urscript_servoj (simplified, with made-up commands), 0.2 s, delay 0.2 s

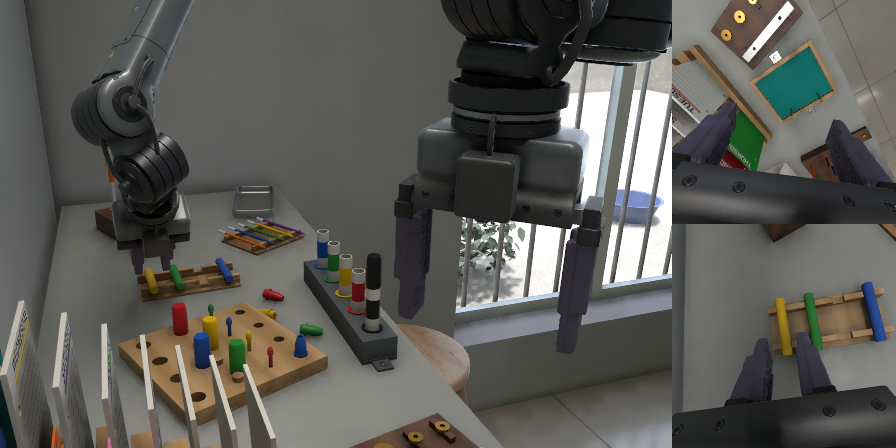R joints 10 48 -51 58 -61 -49 37, 184 -554 66, -39 -43 -82, -74 67 0, 28. L joints 15 -9 -29 77 -6 -95 36, 463 -13 239, 0 0 -100, 0 100 0, 94. Torso joints 698. Base. Camera 860 63 442, -85 -40 -34, -43 90 1
right: servoj([0.1777, 0.8325, -0.8827, 1.0076, -1.0666, -0.8611, 0.6517])
right: rq_move(180)
left: servoj([0.2678, -0.1618, -0.5051, 1.3449, -0.1014, -1.6568, 0.6293])
left: rq_move(0)
set_torso([0.698])
set_base([0.000, 0.000, 0.0000])

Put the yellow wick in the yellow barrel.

right: servoj([0.2102, 0.7807, -0.9002, 0.9170, -1.0537, -0.8897, 0.6264])
left: servoj([0.2677, -0.1624, -0.5040, 1.3444, -0.1016, -1.6568, 0.6286])
set_base([0.000, 0.000, 0.0001])
